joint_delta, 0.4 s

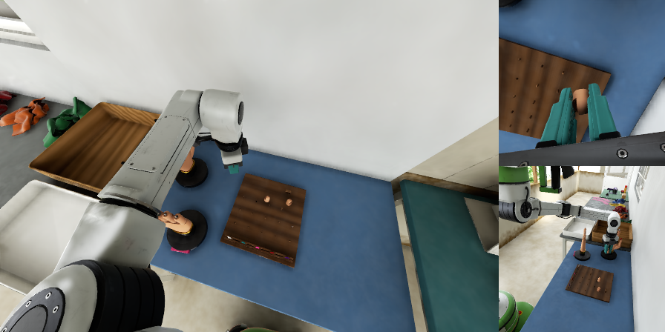R joints -79 74 89 80 -74 -87 67, 767 303 986, 1 0 -100, 93 36 1, 19. Torso joints 534. Base. Head 10 59. Camera 509 207 1440, 51 9 -86, 17 -99 0

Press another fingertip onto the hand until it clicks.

R395549481545453462634491 B500500500 E500500
